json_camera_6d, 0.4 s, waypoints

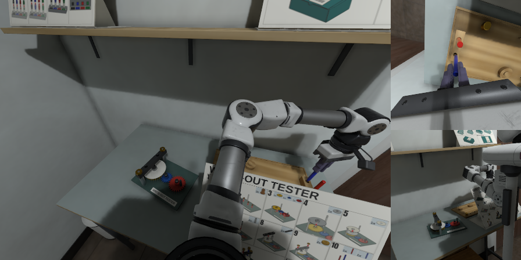R 484 151 523, -2 78 62, -99 9 -13, 11. Base. Camera 1474, 0 -78 -62
{"arm": {"position": [0.484, 0.151, 0.523], "rotation": [0.159, 0.614, -0.773, -0.987, 0.086, -0.135], "gripper": 0.011}, "base": [0.000, 0.000, 0.000]}

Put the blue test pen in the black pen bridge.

{"arm": {"position": [0.346, 0.108, 0.515], "rotation": [0.159, 0.614, -0.773, -0.987, 0.085, -0.135], "gripper": 0.000}, "base": [0.000, 0.000, 0.000]}
